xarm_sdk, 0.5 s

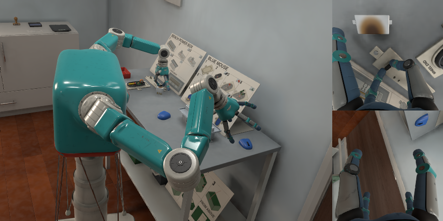R 522 -314 270, 77 -5 -64, 60 38 70, 126, tips 0 -73 123, 72 0 123, 0 72 123, -72 0 123. L 450 550 25, 2 -1 -100, -97 -24 -2, 15, tips 0 15 123, 96 0 108, 0 -14 123, -93 0 112. Base. Camera -8 -1124 795, 25 84 -48, 97 -24 10
right.set_servo_cartesian([522.4, -313.6, 269.8, 132.4, 18.9, 103.0])
right.set_gripper_position(850)
right.move_thumb(0.0, -72.6, 123.2)
right.move_index(72.4, 0.0, 123.3)
right.move_middle(0.0, 72.4, 123.3)
right.move_ring(-72.4, 0.0, 123.3)
left.set_servo_cartesian([450.3, 549.6, 24.9, -179.1, -0.6, -76.1])
left.set_gripper_position(104)
left.move_thumb(0.0, 14.7, 122.9)
left.move_index(96.2, 0.0, 108.3)
left.move_middle(0.0, -14.1, 123.3)
left.move_ring(-92.8, 0.0, 111.5)
base.move(0.0, 0.0, 0.0)

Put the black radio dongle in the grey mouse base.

right.set_servo_cartesian([522.3, -313.6, 269.9, 132.4, 18.9, 103.0])
right.move_thumb(0.0, -72.5, 123.2)
right.move_index(72.3, 0.0, 123.3)
right.move_ring(-72.3, 0.0, 123.3)
left.set_servo_cartesian([450.0, 550.0, 24.4, -179.1, -0.6, -76.1])
left.set_gripper_position(0)
left.move_thumb(0.0, 7.9, 121.4)
left.move_index(91.2, 0.0, 112.4)
left.move_middle(0.0, -3.4, 119.8)
left.move_ring(-91.1, 0.0, 112.4)
